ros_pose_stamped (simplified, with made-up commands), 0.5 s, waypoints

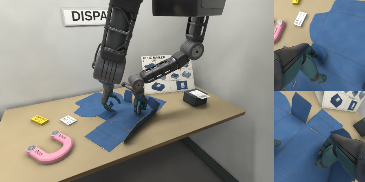R 256 -32 23, -1 34 -94, 3 -94 -34, 10, tips 15 29 125, 15 64 125, 6 44 75, -10 40 66. L 384 35 54, -29 -50 -82, -41 -71 58, 39, tips 15 -9 124, 15 -84 126, 6 -43 75, -10 -40 67. Base. Camera -262 647 577, 55 -72 -43, -79 -61 0
right_pose: {position: {x: 0.2561, y: -0.0322, z: 0.0232}, orientation: {x: -0.985, y: -0.015, z: 0.003, w: 0.171}}
right_gripper: {position: 0.0096}
right_thumb: {thumb_x: 0.0150, thumb_y: 0.0294, thumb_z: 0.1247}
right_index: {index_x: 0.0150, index_y: 0.0644, index_z: 0.1253}
right_middle: {middle_x: 0.0064, middle_y: 0.0436, middle_z: 0.0748}
right_ring: {ring_x: -0.0101, ring_y: 0.0401, ring_z: 0.0663}
left_pose: {position: {x: 0.3838, y: 0.0355, z: 0.0538}, orientation: {x: 0.921, y: -0.246, z: -0.080, w: 0.291}}
left_gripper: {position: 0.0392}
left_thumb: {thumb_x: 0.0150, thumb_y: -0.0094, thumb_z: 0.1242}
left_index: {index_x: 0.0148, index_y: -0.0838, index_z: 0.1256}
left_middle: {middle_x: 0.0063, middle_y: -0.0434, middle_z: 0.0745}
left_ring: {ring_x: -0.0103, ring_y: -0.0402, ring_z: 0.0666}
base: {forward: 0.0000, left: 0.0000, turn_left: 0.000}

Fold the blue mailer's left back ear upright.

right_pose: {position: {x: 0.2549, y: -0.0342, z: 0.0146}, orientation: {x: -0.985, y: -0.015, z: 0.004, w: 0.173}}
right_gripper: {position: 0.0201}
right_thumb: {thumb_x: 0.0149, thumb_y: 0.0297, thumb_z: 0.1245}
right_index: {index_x: 0.0131, index_y: 0.0861, index_z: 0.1272}
right_middle: {middle_x: 0.0063, middle_y: 0.0435, middle_z: 0.0747}
right_ring: {ring_x: -0.0101, ring_y: 0.0403, ring_z: 0.0668}
left_pose: {position: {x: 0.3827, y: 0.0391, z: 0.0645}, orientation: {x: 0.905, y: -0.313, z: -0.092, w: 0.271}}
left_gripper: {position: 0.0312}
left_thumb: {thumb_x: 0.0150, thumb_y: -0.0144, thumb_z: 0.1242}
left_index: {index_x: 0.0148, index_y: -0.0784, index_z: 0.1256}
left_middle: {middle_x: 0.0062, middle_y: -0.0441, middle_z: 0.0741}
left_ring: {ring_x: -0.0103, ring_y: -0.0402, ring_z: 0.0667}
base: {forward: 0.0000, left: -0.0001, turn_left: 0.000}
